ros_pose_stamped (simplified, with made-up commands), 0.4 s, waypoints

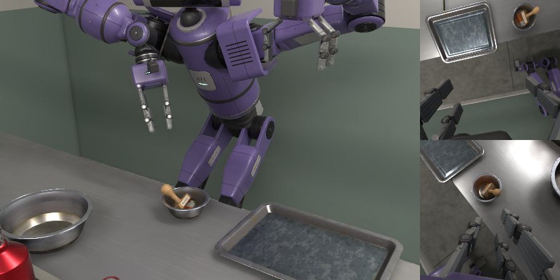R 463 125 939, 22 38 -90, 63 -76 -16, 33. L 386 480 1129, 0 0 -100, 0 -100 0, 128. Camera 1355 901 1366, -76 -52 -38, -56 83 -1
right_pose: {position: {x: 0.4627, y: 0.1253, z: 0.9393}, orientation: {x: -0.921, y: -0.317, z: -0.169, w: 0.147}}
right_gripper: {position: 0.0334}
left_pose: {position: {x: 0.3859, y: 0.4798, z: 1.1292}, orientation: {x: -1.000, y: 0.000, z: -0.001, w: 0.000}}
left_gripper: {position: 0.1280}

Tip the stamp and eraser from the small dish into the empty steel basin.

right_pose: {position: {x: 0.4697, y: 0.1401, z: 0.9006}, orientation: {x: -0.959, y: -0.077, z: -0.156, w: 0.222}}
right_gripper: {position: 0.0254}
left_pose: {position: {x: 0.3858, y: 0.4801, z: 1.1291}, orientation: {x: -1.000, y: 0.000, z: -0.001, w: 0.000}}
